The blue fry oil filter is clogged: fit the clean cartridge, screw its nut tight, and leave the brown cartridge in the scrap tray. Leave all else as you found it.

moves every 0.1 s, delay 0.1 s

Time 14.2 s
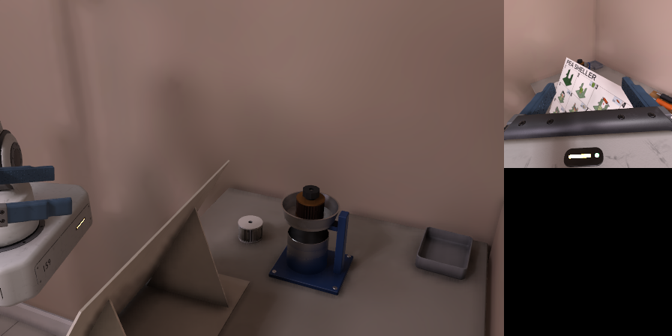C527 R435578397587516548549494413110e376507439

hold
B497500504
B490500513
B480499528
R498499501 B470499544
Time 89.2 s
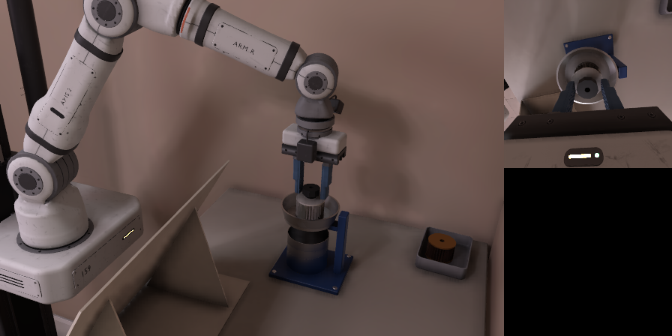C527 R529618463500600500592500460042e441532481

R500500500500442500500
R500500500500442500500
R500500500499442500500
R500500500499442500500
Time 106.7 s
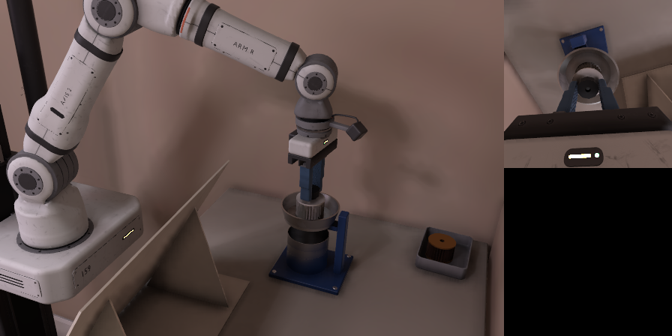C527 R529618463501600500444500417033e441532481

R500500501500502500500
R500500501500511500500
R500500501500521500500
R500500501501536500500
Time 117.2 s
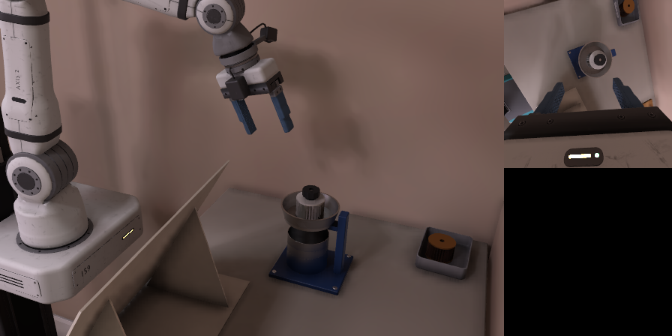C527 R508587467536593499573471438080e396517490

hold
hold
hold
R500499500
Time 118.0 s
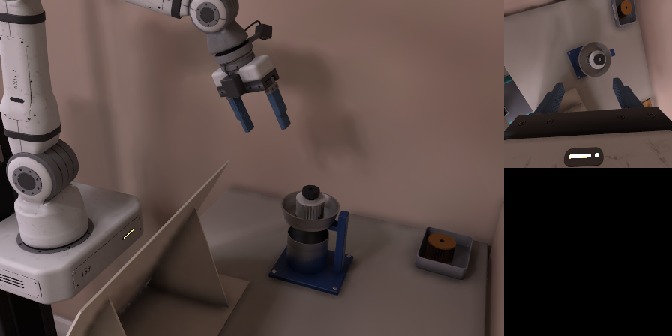C527 R507585468539592499572469438080e395517490

hold
hold
hold
hold
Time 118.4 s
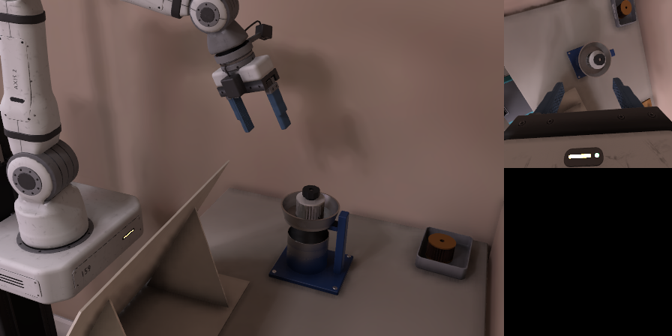C527 R507585468539592499572469438080e395517490

done
